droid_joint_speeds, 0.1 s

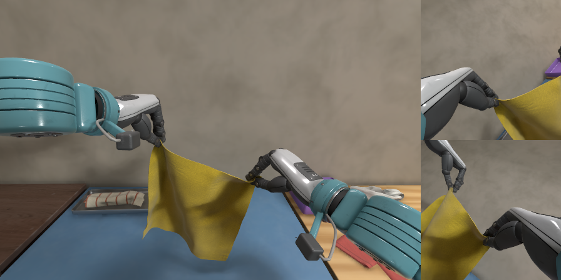R joints 61 42 -39 132 19 -54 58, 565 -92 1093, 64 48 -60, 61 15 78, 0, tips 14 41 125, 23 49 125, 4 48 126. L joints 150 42 -114 117 57 -49 79, 584 107 1174, 53 -16 -83, -80 25 -55, 0, tips 14 -39 125, 19 -49 125, 5 -50 125. Torso joints 218. Base. Head 0 20. Camera 200 0 1312, 94 0 -34, 0 -100 0

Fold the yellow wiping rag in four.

[0.20, 0.21, -0.16, 0.07, 0.12, 0.03, -0.39, 1.00, 0.000, 0.000, 0.000, 0.000, 0.000, 0.000, 0.000, 0.000, 0.000, -0.02, 0.07, -0.03, 0.18, -0.04, -0.12, 0.14, 1.00, 0.000, 0.000, 0.000, 0.000, 0.000, 0.000, 0.000, 0.000, 0.000, -0.003, 0.000, 0.000, 0.00, 0.00, 0.00]
